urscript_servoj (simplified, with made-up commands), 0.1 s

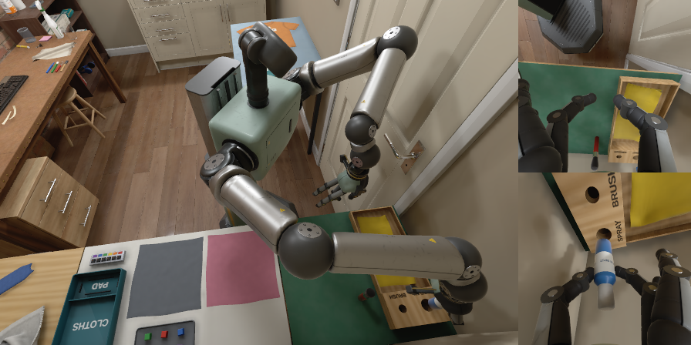R joints 115 25 -122 69 -56 21 22, 745 -187 152, 34 17 -93, -47 88 -1, 24, tips 0 -22 144, 23 80 144, 0 20 146, -23 83 144. L joints 127 10 -106 115 -65 29 55, 401 -14 152, 0 0 -100, 79 62 0, 24, tips 0 22 145, 23 -102 129, 0 -20 146, -23 -102 129. Torso joints 627. Base. Camera 401 -512 917, -34 47 -81, 85 52 -6
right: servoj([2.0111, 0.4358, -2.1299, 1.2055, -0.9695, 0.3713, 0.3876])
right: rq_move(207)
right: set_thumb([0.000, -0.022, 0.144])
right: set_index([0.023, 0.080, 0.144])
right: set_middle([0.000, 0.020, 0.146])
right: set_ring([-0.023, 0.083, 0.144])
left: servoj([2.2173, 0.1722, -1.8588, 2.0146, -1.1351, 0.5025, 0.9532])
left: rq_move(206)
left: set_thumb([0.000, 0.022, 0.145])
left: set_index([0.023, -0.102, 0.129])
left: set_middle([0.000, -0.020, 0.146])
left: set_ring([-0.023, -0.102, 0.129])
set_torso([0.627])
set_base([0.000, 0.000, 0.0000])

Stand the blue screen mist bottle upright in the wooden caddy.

right: servoj([2.0069, 0.4449, -2.1262, 1.2176, -0.9629, 0.3614, 0.3915])
right: rq_move(237)
right: set_thumb([0.000, 0.007, 0.130])
right: set_middle([0.000, -0.022, 0.120])
right: set_ring([-0.023, 0.088, 0.140])
left: servoj([2.2171, 0.1719, -1.8592, 2.0134, -1.1351, 0.5029, 0.9523])
set_base([0.000, 0.000, 0.0001])
